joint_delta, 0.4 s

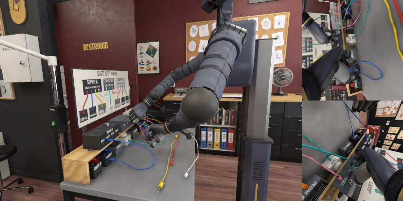R joints 64 26 -100 97 16 -40 -5, 557 2 151, 73 -14 -67, 1 98 -19, 2, tips 16 34 106, 18 57 108, 7 45 62, -10 43 56, -22 42 51. L joints 27 51 -90 118 -37 -60 39, 407 174 91, 62 38 -68, -57 82 -6, 7, tips 18 -31 106, 18 -63 108, 7 -43 74, -10 -40 66, -22 -39 60. Torso joints 852. Base. Camera 180 901 435, 26 -95 -16, -96 -26 -3

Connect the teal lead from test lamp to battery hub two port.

R499501501501499500500498t501504498i501495497m500500500r500500499l500500500 L493508505502494493512501t500500500i500499500m500500500r500500500l501500499 B500500500
